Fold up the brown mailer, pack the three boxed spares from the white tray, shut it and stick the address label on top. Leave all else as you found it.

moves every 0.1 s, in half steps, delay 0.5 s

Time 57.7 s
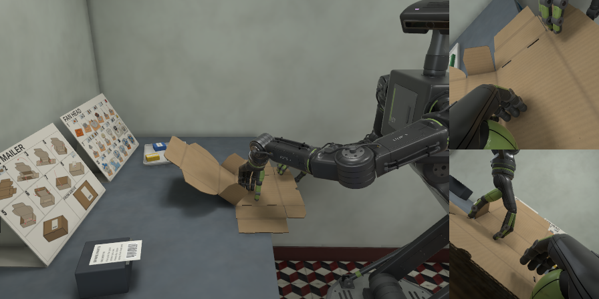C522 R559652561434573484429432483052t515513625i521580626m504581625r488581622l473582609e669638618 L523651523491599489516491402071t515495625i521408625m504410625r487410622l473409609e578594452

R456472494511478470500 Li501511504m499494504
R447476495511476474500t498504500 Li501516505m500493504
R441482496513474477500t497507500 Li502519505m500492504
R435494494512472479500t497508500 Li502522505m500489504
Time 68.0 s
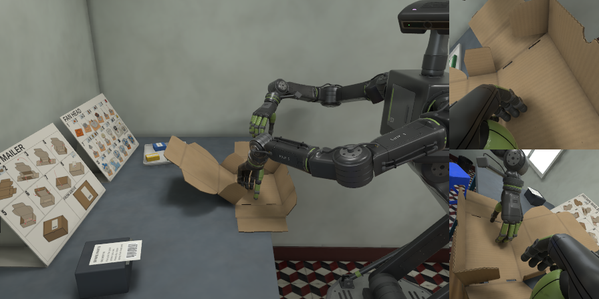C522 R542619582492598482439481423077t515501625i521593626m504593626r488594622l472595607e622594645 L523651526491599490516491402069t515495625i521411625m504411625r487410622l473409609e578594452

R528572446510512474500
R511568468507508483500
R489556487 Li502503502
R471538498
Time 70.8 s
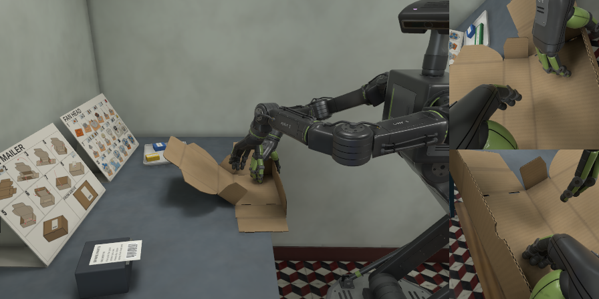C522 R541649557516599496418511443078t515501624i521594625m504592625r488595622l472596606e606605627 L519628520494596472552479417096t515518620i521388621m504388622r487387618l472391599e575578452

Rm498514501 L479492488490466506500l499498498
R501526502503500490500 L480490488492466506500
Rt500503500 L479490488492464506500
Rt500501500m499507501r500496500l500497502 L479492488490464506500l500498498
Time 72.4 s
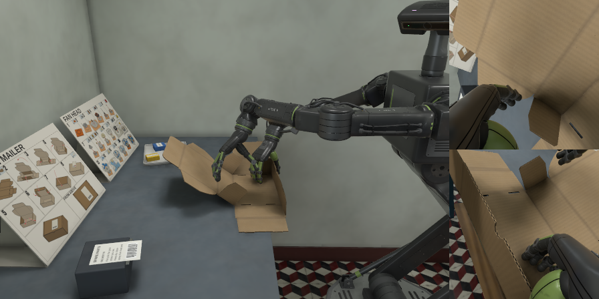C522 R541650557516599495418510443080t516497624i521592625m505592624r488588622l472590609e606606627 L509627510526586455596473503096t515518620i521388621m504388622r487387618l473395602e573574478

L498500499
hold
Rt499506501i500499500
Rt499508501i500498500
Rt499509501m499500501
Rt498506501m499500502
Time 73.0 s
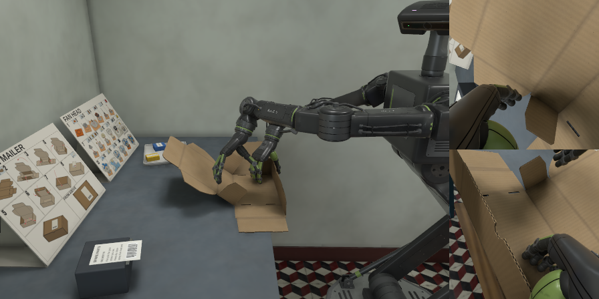C522 R541650557516599495418510443083t516494624i521594625m505592624r488588622l472590609e606606627 L509628510526586455596473503096t515518620i521388621m504388622r487387618l473395602e573574478

Rt498502501i500501501 L505504497
Ri500501500 L514512494500498500500
Rt498502501i500501500m499501502 L521518491500496500500e499500475
Rt499505501m499500502 L525518493e499504475
Rt499510501i500498500m499499501 L526518497e500510477
Rt499515501i500495500m499497501 L527520499e499512483
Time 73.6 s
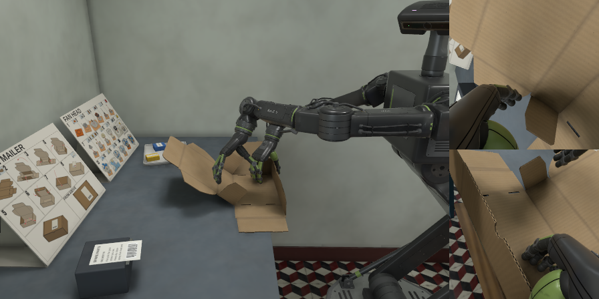C522 R541650557516599495418510443079t517498624i521592625m505592624r488588622l472590609e606606627 L509628510526586455596473503096t515518620i521388621m504388622r487387618l473395602e573574478

Rt499514501 L527514499e499504483
Rt498507501i500499501m499498502 L532506499499500496500
Rt498502501i500502501m500499502 L534502499m502502500
Rt498499501i500503500 L532506499502500494500
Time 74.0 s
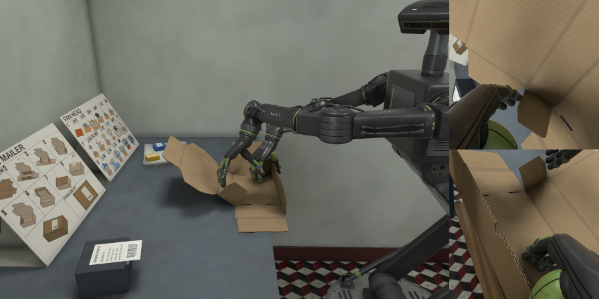C522 R541650557516599495418510443082t516496624i521593626m505592624r488588622l472590609e606605627 L514631509526586456596473505096t515518620i521388621m504388622r487387618l473395602e573576472

Rt498499500i500502499m499499501 L531510500i498502501m503502500
Ri500502499 L529514500500500494500i498503501
Rt499507501i500499500 L529518502500500492500
Rt499506501i500499500 L527524501500500492500m504501501
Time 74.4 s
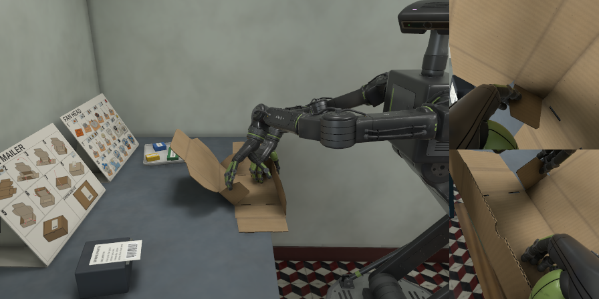C522 R541650557515599495418510443073t517503625i521590626m504592624r488588622l472590609e606606627 L521633509527586456596473505096t515518620i522387620m502386622r487387618l473395601e573576468

Rt499504501i499500500 L523528500500500500500i497504502m505500501
Rt499502500i500501500 L515530498498500516500
Rt499501500i500502500m500499502 L511532499497500526500i496505502m506498500
Rt499501500 L509532498498500529500m507498500
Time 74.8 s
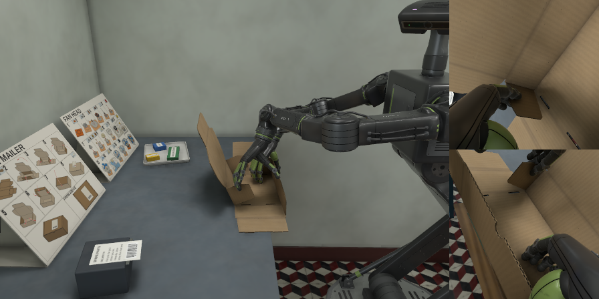C522 R541650557515599495418510443079t516498625i521592626m505592623r488588622l472590609e606606627 L527635510528585456596471504096t515518620i522386620m502388622r487387618l473395601e573577465

R507504504502500492500t499500500m500500502 L507526498500500523500m507498500
R515470506502498494500i500501500 Li495503500m508498499
R515438513499494502500l500499500e504468524 Lm508498499
R511418520497490512500i500501500m500501500r500507500l500505498 Li494503500m509498499
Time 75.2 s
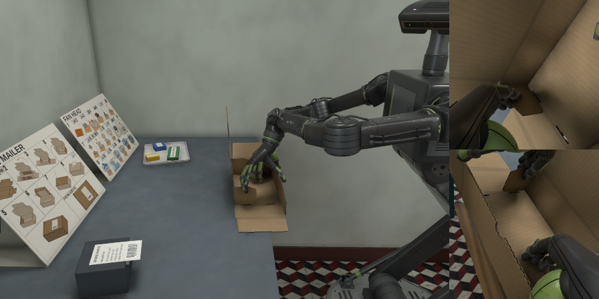C522 R541650557516599495418510443078t516499625i521592626m504593623r488588622l472590609e606606627 L531639510519588455598481505096t515518620i523388621m501390623r487387618l473394601e573580462

R512416524495486517500l500505498
R512418524493484519500l500503499 Lt502499500m510498499
R507436519494488515500l500501500 Li493504501
R502470509498494508500 Lm511499500
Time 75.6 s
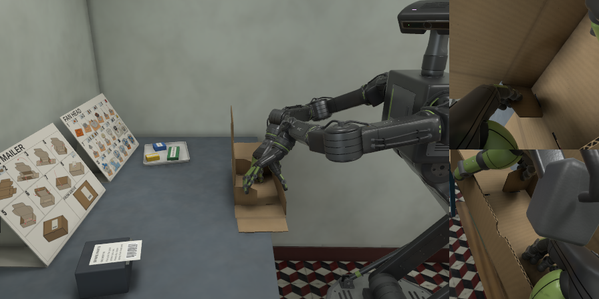C522 R542646558516599496419511443079t516499625i521593626m504593625r488588622l472590609e607602630 L532642510505589455600497505096t514519619i523389621m501388622r487387618l473394601e574582461

Rl500501500 Lt501497501i496501500m505500500r500504503l499500500
R501500498 Lt500494503i497502501m503502501
hold
R498496508497498503500t500511500i500490500m500488500r500488500l500489502 Lt501495502i498502501
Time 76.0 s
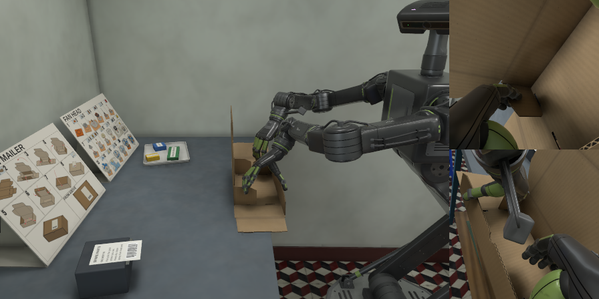C522 R544628564504600493424498435080t515499625i521594626m504594625r488595622l472594607e612596637 L532642510505589455600496505096t514518619i523388620m501387622r487387618l473394601e574582461

R490488526492492512500 Lt501494502r500501500
R486484542488488520500t500511500i500490500m500488500r500488500l500489501
R487484546486486521500t499510500i500490500m500488500r500488500l500488500 Lt501495501i498504501m504503501r500502500l500499500
R485484546486486521500t499510500i500489500m500488500r500488500l500488500 Lt502497501i498503501
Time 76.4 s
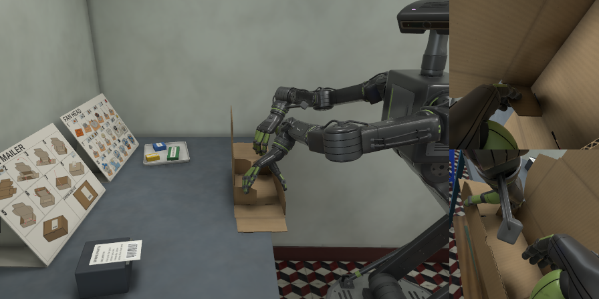C522 R544626564502600492426496433080t515499625i521594626m504594625r488595622l472595607e612596637 L532642510506589455600496505096t514517620i523387620m500387622r487390621l472396602e574582461

R483482545486486521500t500510500i500488500m500488500r500488500l500490500 Lt502499500m504502501
R478486554488484521500t500510500i500493500m500495500r500495500 Lt501501500i498501501
R472494571492482521500t500505500m500499500r500496500 Lt501502500m504501501
R466500584494482521500t501508498i500493498m500497499
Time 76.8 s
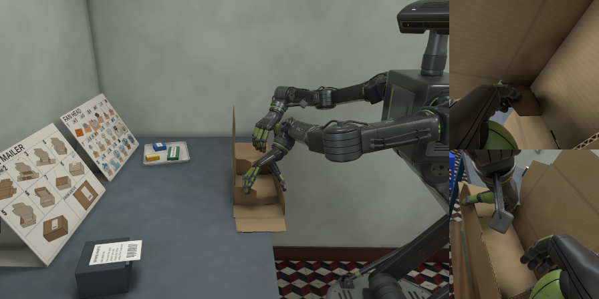C522 R541624571492599486431484429057t516510625i521583626m504581625r488582622l472582609e619596642 L532642510506589455600495505096t513514621i523387620m500388622r487392621l472396602e574582461

R463500585494482521500t500503500i500497500m500498500
R463504585496482522500t501511497i500493498m500497499 Lt502500500i498500500
R466512584496482520500t499499501i500501501m499500501 Lt502500500
R477534573496488513500
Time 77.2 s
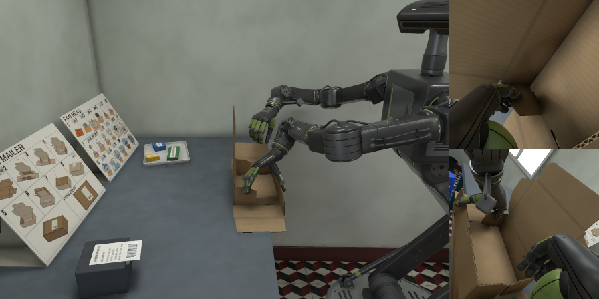C522 R536621582479594474444467424032t515522625i521570626m504569625r488569622l472570609e625597645 L532642510506589455600495505096t514514621i523388621m500388622r487393621l472395602e574582461

R493560554i500503501e489512487
R502576521502502499500e501518490 Lt501500500
R503572482502504499500e505528489
R502554465
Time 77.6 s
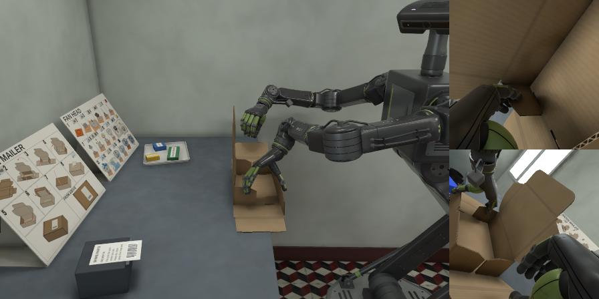C522 R528622602469589466461456419020t516531623i521564625m504566625r488568622l472570609e622601642 L532642510506589455600496505096t514516621i523388621m500387622r487393621l472395602e574582461

R502524478
hold
hold
Lt501500500
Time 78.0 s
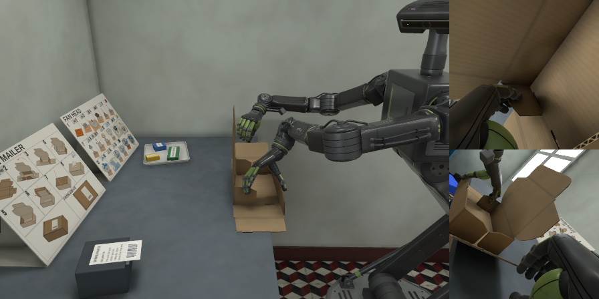C522 R526635610467587464464453419026t515526625i521567626m504567626r488568622l472570609e621605639 L532642510506589455600496505096t514516621i523388621m500388622r487393621l472395602e574582461

R501498496
R500484485499498502500
R496460463501494504500
R492444448502490507500
R490444441504486509500
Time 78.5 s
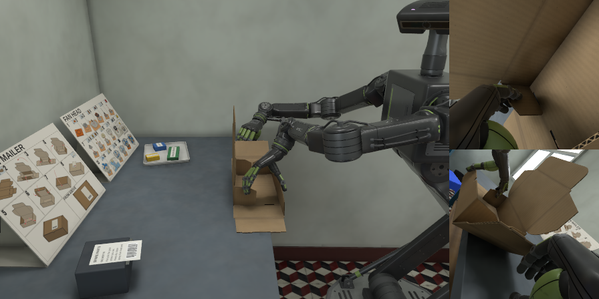C522 R526641607467587465464454419026t515526625i521567626m504567626r488568622l472570609e622607638 L532642510506589455600496505096t514516620i523387621m500387622r487393621l472395602e574582461

R487452436503482511500
R484458433502476515500m501501499
R485470429503474518500e457494469
R490480424503474518500e461498468
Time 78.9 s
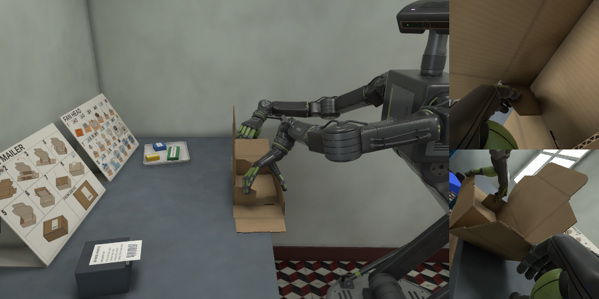C522 R525634600466587464469453417026t515526625i521567626m504567626r488568622l472570609e620606638 L532642510506589455600496505096t514517620i523387621m500387622r487393621l472395602e574582461

R494492427508476517500e469502470
R497506437514484516500e479504478
R502516451520494516500m500502501
R505528460527504514500m500501501
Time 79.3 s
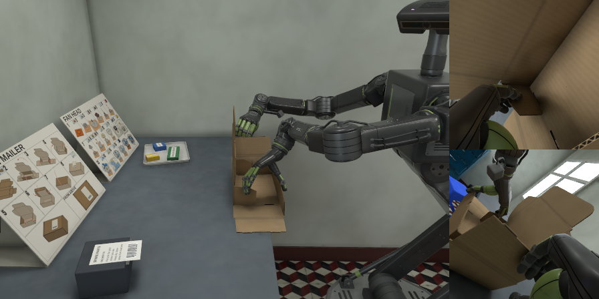C522 R521625586463584460488453413026t515526625i521567626m504567625r488568622l472570609e612605633 L532642510506589455600496505096t514517620i523387621m500388622r487393621l472395602e574582461

R506532471530512511500i500503501
R506530479533516509500i501504501m500499500
R504530485533518509500
R501530488530518511500i501502500
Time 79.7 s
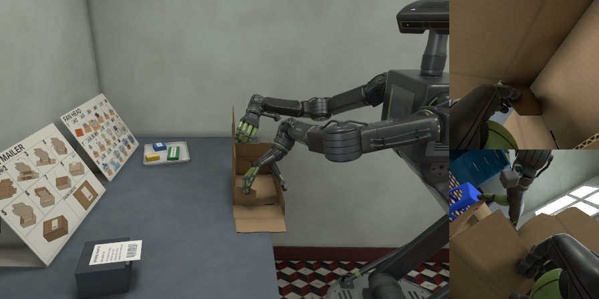C522 R520626572457583463505462408025t515526625i521565625m504568625r488568622l472570609e608605628 L532642510506589455600496505096t514517620i523387621m500387622r487393621l472395602e574582461

R498536491527516514500
R493546496522510519500
R489554501514502523500
R487558502507494527500t502503499
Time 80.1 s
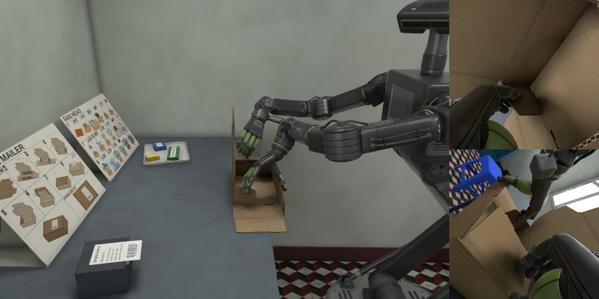C522 R521632568448585489497485401026t515526625i521567625m504568625r488568622l472570609e610604631 L532642510506589455600496505096t514517620i523387621m500387622r487393621l472395602e574582461

R488546505504492522500
R495524505503496511500t502504499i500498500
Ri500497500
hold
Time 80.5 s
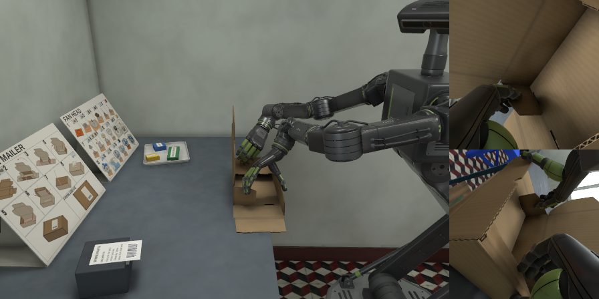C522 R518640568436577505491499400030t514524625i521570626m504567625r488568622l472570609e611607631 L532642510506589455600496505096t514517620i523387621m500387622r487393621l472395602e574582461

Ri500496500
Ri500496499
hold
hold
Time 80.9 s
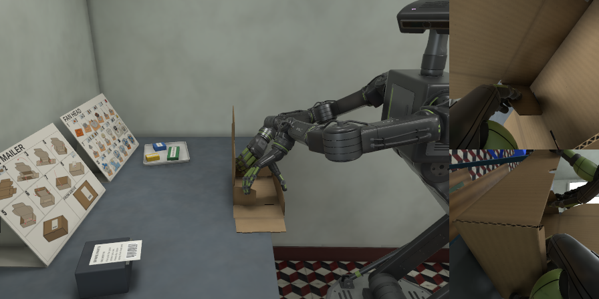C522 R517645568428569504495500400028t515526624i521570626m504567625r488568622l472570609e614610630 L532642510506589455600496505096t514517620i523387621m500387622r487393621l472395602e574582461

Ri500497499
Rt500501500i500498500m500496500r500496500l500496500
R502500501499500504500t500499500i500499500m500495500r500495500l500495500
R501502504500500506500m500495500r500495500l500495500
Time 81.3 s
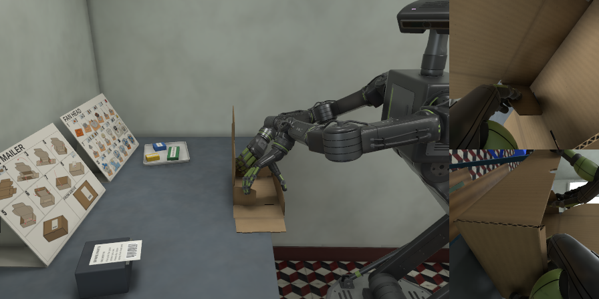C522 R517646569428570504495500400027t515526624i521568626m504567625r488568622l472570609e614610630 L532642510506589455600496505096t514517620i523387621m500387622r487393621l472395602e574582461

R500504508502500509500r500495500l500495500
R499504510502500509500t501511497i499493498m500497498r500497500
R500500508500500506500t502525492i499486496m500494497
R499494502t504535485i499481493m500490495
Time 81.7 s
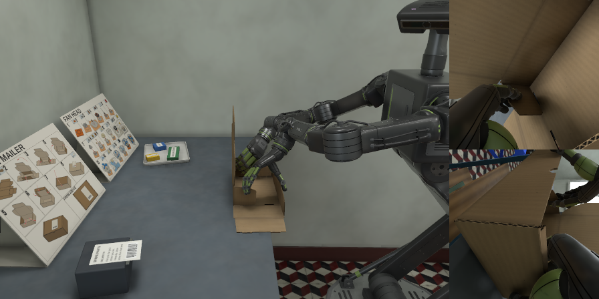C522 R517646569427568504495500400025t515526624i521568626m504564626r488564622l472566609e614610631 L532642510506589455600496505096t514517620i523387621m500387622r487393621l472395602e574582461

R501490498t503527489i500485495
R502488492t502523490i500490497m500493498r500498500l500498500
R502488492t502524489i500489497m500492498
R502488492t502526487i499487495m500490497r500494498l500497500
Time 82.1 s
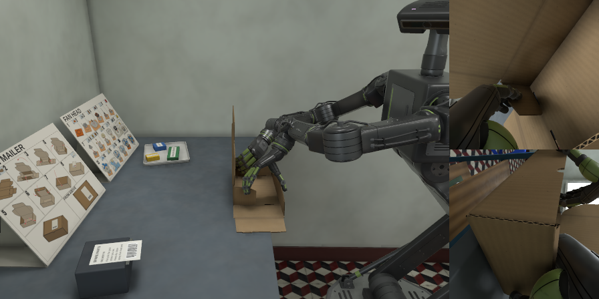C522 R516647571424565504495500400014t516534622i521563624m504562625r488560622l472562609e616611632 L532642510506589455600496505096t514517620i523387621m500387622r487393621l472395602e574582461

R502490492t503527487i499486495m500489496r501494497l500496500
Rt503528486i499486495m501489496
Rt503529486l501498499
Rt503530485r500497499l501497499
